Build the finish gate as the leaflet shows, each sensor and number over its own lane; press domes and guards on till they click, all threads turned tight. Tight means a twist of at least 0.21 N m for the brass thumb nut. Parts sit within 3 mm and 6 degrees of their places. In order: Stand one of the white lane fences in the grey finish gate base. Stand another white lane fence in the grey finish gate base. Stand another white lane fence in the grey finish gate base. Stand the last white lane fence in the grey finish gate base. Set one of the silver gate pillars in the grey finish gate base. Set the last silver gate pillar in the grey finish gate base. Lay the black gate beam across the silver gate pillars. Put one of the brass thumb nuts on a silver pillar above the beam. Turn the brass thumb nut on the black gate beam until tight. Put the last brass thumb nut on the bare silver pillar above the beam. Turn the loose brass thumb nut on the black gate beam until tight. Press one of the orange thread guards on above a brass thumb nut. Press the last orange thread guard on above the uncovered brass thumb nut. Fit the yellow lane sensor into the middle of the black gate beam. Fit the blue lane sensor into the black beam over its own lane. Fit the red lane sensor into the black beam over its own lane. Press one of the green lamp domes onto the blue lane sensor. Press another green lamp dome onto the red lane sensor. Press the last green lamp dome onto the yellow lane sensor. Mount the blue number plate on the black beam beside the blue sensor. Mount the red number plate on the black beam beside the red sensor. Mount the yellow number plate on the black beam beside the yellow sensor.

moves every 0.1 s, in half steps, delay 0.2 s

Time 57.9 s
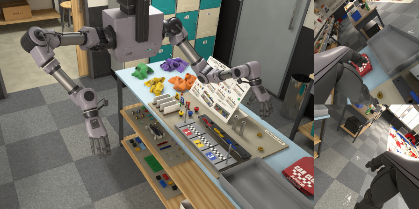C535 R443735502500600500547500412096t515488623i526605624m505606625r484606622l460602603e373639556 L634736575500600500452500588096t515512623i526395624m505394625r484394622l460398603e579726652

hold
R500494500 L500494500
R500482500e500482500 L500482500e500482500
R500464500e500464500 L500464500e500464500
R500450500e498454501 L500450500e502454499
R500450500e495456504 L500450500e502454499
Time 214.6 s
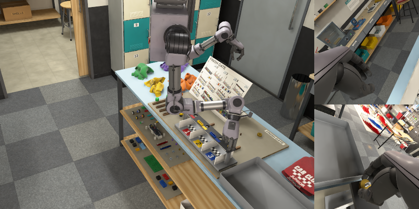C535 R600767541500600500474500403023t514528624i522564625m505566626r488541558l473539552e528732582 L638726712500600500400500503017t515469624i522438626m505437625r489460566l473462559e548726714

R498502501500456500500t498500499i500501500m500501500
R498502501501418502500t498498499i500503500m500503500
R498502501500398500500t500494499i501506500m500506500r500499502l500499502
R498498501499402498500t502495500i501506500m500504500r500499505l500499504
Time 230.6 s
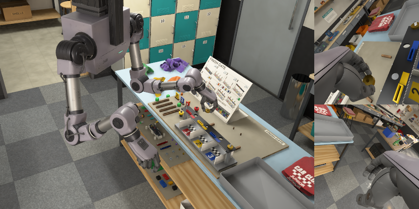C535 R493726465500600500586500448043t515518624i523576625m505576625r489540565l473538559e416726511 L576754604500600499400500498021t515472624i522436625m505435625r488457556l472460551e479732631

L441506566503422500500
L430506563501422502500
L425508560501424502500
L435514550501438502500
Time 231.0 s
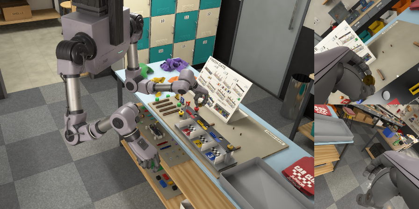C535 R493726465500600500586500448043t515518624i523576625m505576625r489540565l473538559e416726511 L565755618502600500417501445021t515472624i522436625m505435625r488457556l472460551e470732632

L452518536501454502500
L472514519503472503500
hold
hold
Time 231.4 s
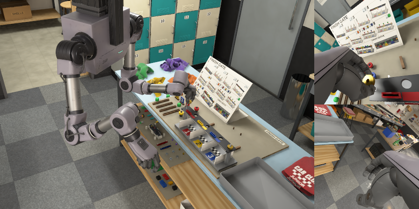C535 R493726465500600500586500448043t515518624i523576625m505576625r489540565l473538559e416726511 L553757628501600501446501416021t515472624i522436625m505435625r488457556l472460551e465732633

hold
L500504500
L500506500499500498500
L498508501
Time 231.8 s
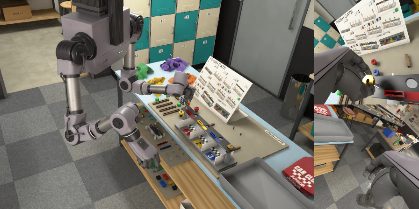C535 R493726465500600500586500448043t515518624i523576625m505576625r489540565l473538559e416726511 L552758628500600501448501415021t515472624i522436625m505435625r488457556l472460551e465732633

L498508501497500497500
L500510500
L500510500
hold
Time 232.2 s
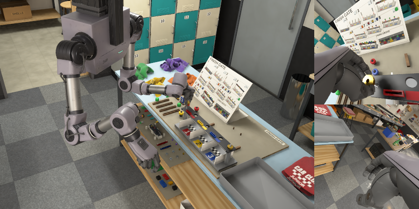C535 R493726465500600500586500448043t515518624i523576625m505576625r489540565l473538559e416726511 L552760628502600500448501415021t515472624i522436625m505435625r488457556l472460551e464732634

L500502500
hold
hold
L500510500
L500520500
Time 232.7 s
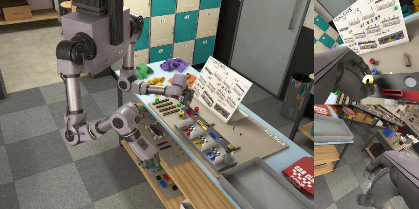C535 R493726465500600500586500448043t515518624i523576625m505576625r489540565l473538559e416726511 L552761628502600500448501415021t515472624i522436625m505435625r488457556l472460551e464732634

L500524500
L500520500
L500512500
L500504500t501485495m500506498
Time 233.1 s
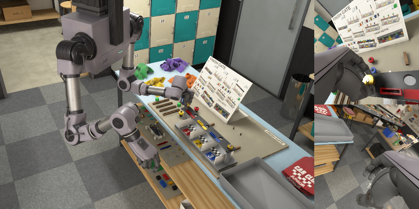C535 R493726465500600500586500448043t515518624i523576625m505576625r489540565l473538559e416726511 L552765628502600500448501415021t515472624i522436625m505435625r488457556l472460551e463732635

hold
Li500508497
L500500500500508500500t501482494i499510497m500508497
L500500500500548500500t501480494m500509497
L498500501500588500500t501478492i499512496m500510496
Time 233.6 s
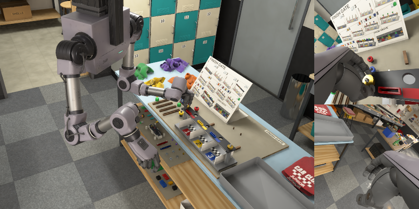C535 R493726465500600500586500448043t515518624i523576625m505576625r489540565l473538559e416726511 L552766628502600500447501415021t515472624i522436625m505435625r488457556l472460551e462732635

L497500503500606500500
L497500503499612498500t502479493i499511496
L497500503499614498500i499511497m500509497
L497500503499614498500
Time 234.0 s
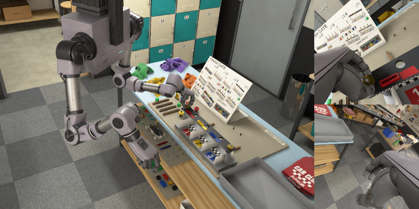C535 R493726465500600500586500448043t515518624i523576625m505576625r489540565l473538559e416726511 L552766628501600499404501473021t515471623i522436625m505435625r488457556l472460551e453730653

L500500503500612500500t502480494i499510497
L500500503498614501500t502481494m500508497
L500500503498616501500t501483495i499509497
L498500504498614501500t501484495m500507497
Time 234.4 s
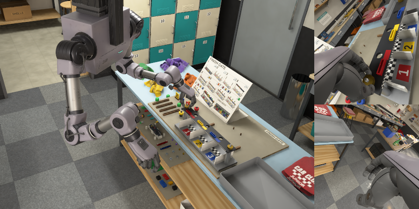C535 R493726465500600500586500448043t515518624i523576625m505576625r489540565l473538559e416726511 L552766628501600499410501544021t515471624i522436625m505435625r488457556l472460551e464719687

L498500504498612501500
L501502504498610504500
L501500504498614504500t502481494i499510497m500509497
L501498504498614501500t502478493i499513496m500511496
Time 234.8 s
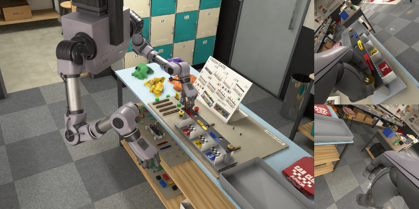C535 R493726465500600500586500448043t515518624i523576625m505576625r489540565l473538559e416726511 L552766628500600499473500596021t515471623i522436625m505434625r488457556l472460551e488703703

L501500502500612503500t502476492i499514496m500512496
L501498502500608503500
L500498500500570503500t503478493i499513496
Lt503480493i499511496m500510496
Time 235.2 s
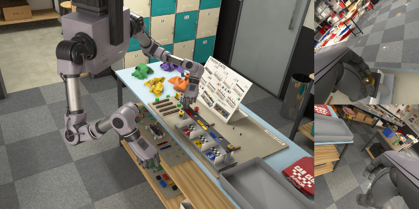C535 R493726465500600500586500448043t515518624i523576625m505576625r489540565l473538559e416726511 L552766629499600499552501585020t514471624i522436625m505435625r488457556l472460551e500713686

Lt502483495i499508497m500507497
Lt501486496i500507498m500506498
Lt501490498i500505499m500504499
L500498500502500499500t500497499i500502499m500502499
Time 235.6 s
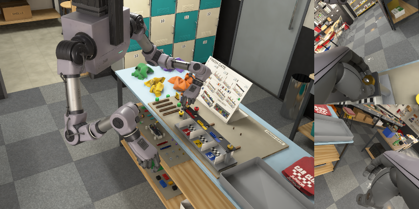C535 R493726465500600500586500448043t515518624i523576625m505576625r489540565l473538559e416726511 L552766629498600500568502573021t515471624i522436625m505435625r488457556l472460551e502715682

L499498498502500496500t500500499i500501500m500500499
L499496498t500500499i500500499m500500499
L500492500499492498500t501500500i500499500m500499500
L501494502499454498500t500499500m500499500
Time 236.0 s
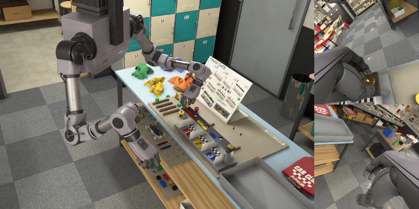C535 R493726465500600500586500448043t515518624i523576625m505576625r489540565l473538559e416726511 L552766628500600501568500573024t514474624i522436625m505434625r488457556l472460551e501715682

L500498500500412500500t500502500i500497500m500497500
L498500501500390500500t500503500i500496500m500496500
L502500499499386498500i500496500m500497500
L500500497499388498500m500499500
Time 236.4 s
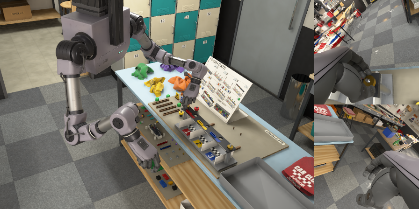C535 R493726465500600500586500448043t515518624i523576625m505576625r489540565l473538559e416726511 L552765629499600501531499595028t515475624i522433625m505431625r488457556l472460551e495706698

L499500496497388497500i500499500r500502505l500501504
L499500496497386497500r500501505
L499500496499386498500r500500506l500501505
L500500497500384497500r500501506l500501504
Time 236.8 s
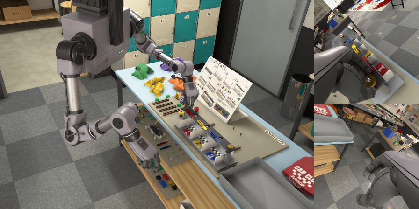C535 R493726465500600500586500448043t515518624i523576625m505576625r489540565l473538559e416726511 L552765628499600500443499582032t515477624i523430625m505430625r488459559l473461554e477709700

L502500499502384496500l500501504
L500500500502386499500r500501503
L502500499503386500500
L502500499503386500500
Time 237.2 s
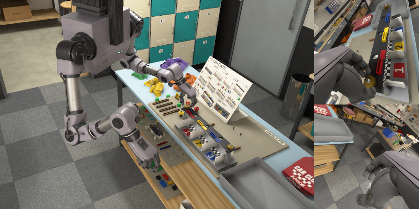C535 R493726465500600500586500448043t515518624i523576625m505576625r489540565l473538559e416726511 L552765628500600498401500511032t515477624i523430625m505430625r489460565l473462559e456727669

L502500499503386500500
L500500500504388502500
L502500499504396502500
L500502497503430500500
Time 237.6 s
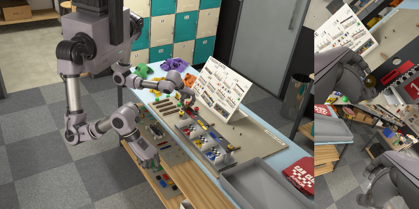C535 R493726465500600500586500448043t515518624i523576625m505576625r489540565l473538559e416726511 L552765628500600499424499435032t515477624i523430625m505430625r489460566l473462559e458732641

L500506500
hold
hold
hold
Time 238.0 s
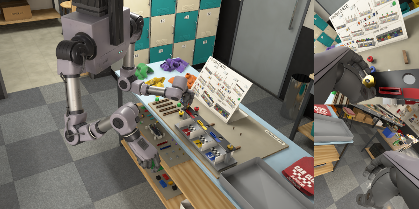C535 R493726465500600500586500448043t515518624i523576625m505576625r489540565l473538559e416726511 L552766628500600499447500415032t515477624i523430625m505430625r489460566l473462559e464732635

hold
Li500501500m500501500
Lt500497500i500504500m500504500
L500500500500502500500m500504500
L500500500500510500500t500497500i500504500m500504500
L500500500500546500500t500497500i500503500m500503500
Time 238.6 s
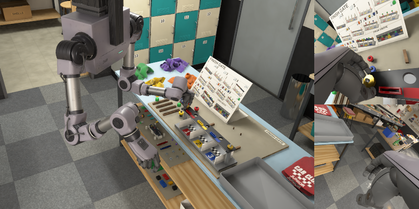C535 R493726465500600500586500448043t515518624i523576625m505576625r489540565l473538559e416726511 L552766628500600500447500415028t515475624i522432625m505432625r489460566l473462559e464732635

L499500498500586500500t500500501m500499500
L497500500500604500500t501486496i499507498m500507497r500500499l500500499
L498500501499612498500t503470489i499514495m500514494r500500497l500500497
L500500500499614498500t504464484i499518493m500517492
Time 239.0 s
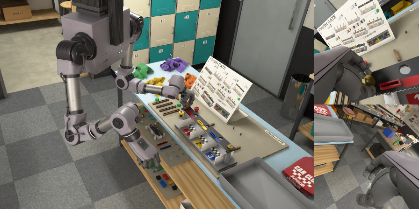C535 R493726465500600500586500448043t515518624i523576625m505576625r489540565l473538559e416726511 L552766628499600500417499445025t515474624i522434625m505434625r489460566l473462559e456731646

L500498500499612498500t503468487i499517494m500514494r500500497l500500498
L500498500497614500500t503469488r500500497l500500498
L500498500497616500500t503472489i499516495m500512495l500500498
L499498498497614500500t502477492i499512497m500510497r500500497l500500498
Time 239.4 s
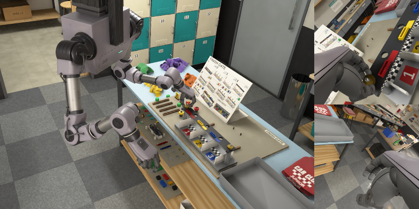C535 R493726465500600500586500448043t515518624i523576625m505576625r489540565l473538559e416726511 L552766628500600501406499535021t515471624i522435625m505437624r489460562l473462556e460724677

L497498500498612501500t502481494i499510497m500508498l500499498
L498498501497610503500t502484496i499509498m500507498r500499497l500499498
L500500500497612503500t502488497i499507498m500506498l500499498
L498500501500612503500t501491498i500506499m500504499r500499498l500499498
